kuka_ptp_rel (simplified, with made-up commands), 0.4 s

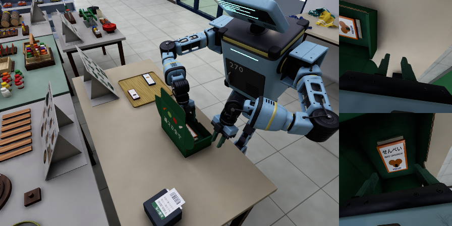R joints 102 26 -95 95 84 -64 -13, 501 -34 99, 5 30 -95, -99 15 0, 94. L joints 100 45 -82 109 70 -84 56, 521 195 163, 25 -4 -97, 14 99 0, 30. Torso joints 445. Base. Camera 1051 527 888, -45 -58 -68, -79 62 -1

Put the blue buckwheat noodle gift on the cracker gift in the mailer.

R: PTP_REL {A1 1.27, A2 15.74, A3 1.44, A4 10.13, A5 2.85, A6 -1.75, A7 -6.34}
L: PTP_REL {A1 0.13, A2 0.16, A3 0.12, A4 0.13, A5 0.09, A6 -0.06, A7 -0.05}
SET_torso({t1 -0.8})
